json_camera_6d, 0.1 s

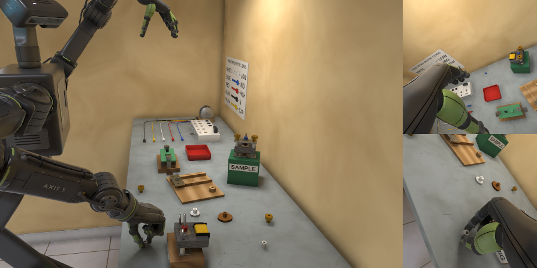R -142 272 790, 0 94 35, 69 -25 68, 0, tips 15 35 124, 16 57 126, 6 44 70, -10 40 62, -21 39 56. L -145 -344 1069, -3 95 32, -90 11 -41, 96, tips 15 12 123, 21 -106 124, 4 -106 125, -13 -107 122, -28 -104 102. Base. Camera 530, 2 -95 -32
{"right": {"position": [-0.142, 0.272, 0.790], "rotation": [-0.727, -0.244, 0.642, 0.686, -0.252, 0.682], "gripper": 0.000, "thumb": [0.015, 0.035, 0.124], "index": [0.016, 0.057, 0.126], "middle": [0.006, 0.044, 0.070], "ring": [-0.010, 0.040, 0.062], "little": [-0.021, 0.039, 0.056]}, "left": {"position": [-0.145, -0.344, 1.069], "rotation": [0.426, 0.300, -0.854, -0.904, 0.114, -0.411], "gripper": 0.096, "thumb": [0.015, 0.012, 0.123], "index": [0.021, -0.106, 0.124], "middle": [0.004, -0.106, 0.125], "ring": [-0.013, -0.107, 0.122], "little": [-0.028, -0.104, 0.102]}, "base": [0.000, 0.000, 0.000]}

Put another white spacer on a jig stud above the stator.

{"right": {"position": [-0.141, 0.269, 0.789], "rotation": [-0.727, -0.244, 0.642, 0.686, -0.253, 0.682], "gripper": 0.000, "thumb": [0.016, 0.043, 0.122], "index": [0.017, 0.051, 0.124], "middle": [0.006, 0.044, 0.069], "ring": [-0.010, 0.040, 0.060], "little": [-0.020, 0.040, 0.055]}, "left": {"position": [-0.145, -0.344, 1.069], "rotation": [0.426, 0.299, -0.854, -0.904, 0.114, -0.411], "gripper": 0.096, "thumb": [0.015, 0.012, 0.123], "index": [0.021, -0.106, 0.124], "middle": [0.004, -0.106, 0.125], "ring": [-0.013, -0.107, 0.122], "little": [-0.028, -0.104, 0.102]}, "base": [0.000, 0.000, 0.000]}
